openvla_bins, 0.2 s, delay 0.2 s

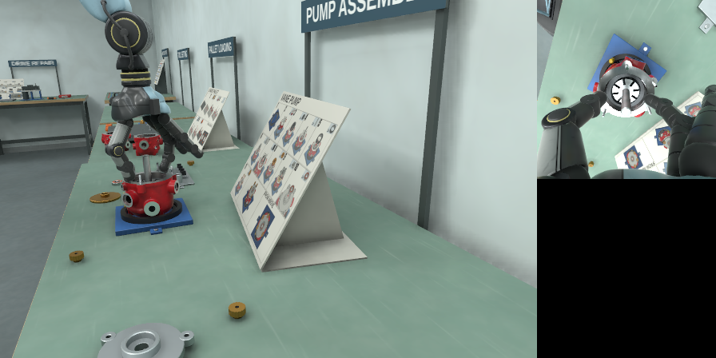R -269 -27 883, 3 95 30, 65 -25 72, 64, tips 0 -46 176, 30 124 158, 0 42 178, -30 122 159. Base. Camera 338, -2 -96 -28

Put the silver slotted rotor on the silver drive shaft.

121 111 134 128 123 125 78 128 135 128 128 128 128 128 122 128 128 128 128 128 128 128
